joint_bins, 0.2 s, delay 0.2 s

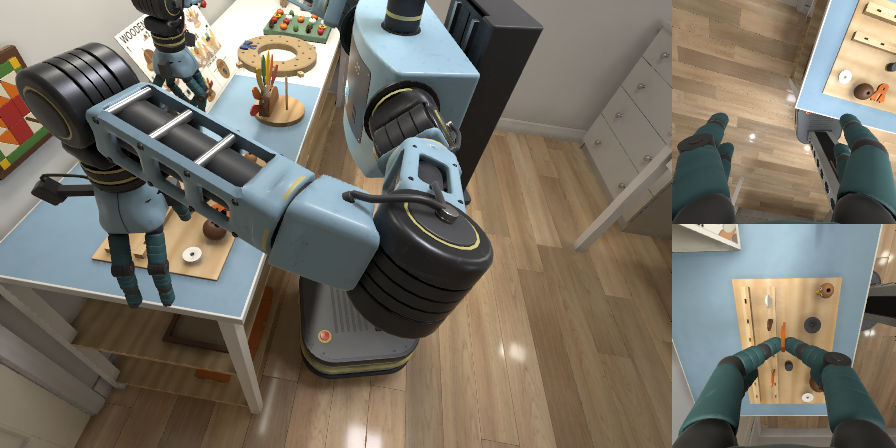R joints 106 35 -99 98 -78 91 77, 474 -124 999, -1 -4 -100, -97 26 -1, 0, tips 19 -8 131, 19 7 131, -19 38 131, -19 -38 131. L joints 141 71 -124 107 -71 99 -56, 420 344 1073, 0 0 -100, 0 -100 0, 112, tips 19 66 131, 19 -66 131, -19 -66 131, -19 66 131. Torso joints 669. Base. Camera 258 643 1468, -13 -64 -75, -99 11 8

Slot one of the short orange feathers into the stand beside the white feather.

135 158 129 159 129 138 129 1 128 128 128 128 128 128 128 128 128 128 128 128 128 128 128 128 128 128 128 255 128 128 128 128 128 128 128 128 128 128 128 128 128 128 128 128
